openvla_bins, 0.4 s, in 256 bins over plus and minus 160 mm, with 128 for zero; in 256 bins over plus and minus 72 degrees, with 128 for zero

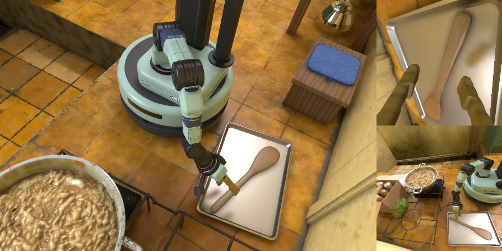R 127 194 920, 52 61 60, -59 -26 77, 60. Camera 924, 8 -56 -82

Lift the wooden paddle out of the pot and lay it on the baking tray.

121 99 94 128 128 128 152
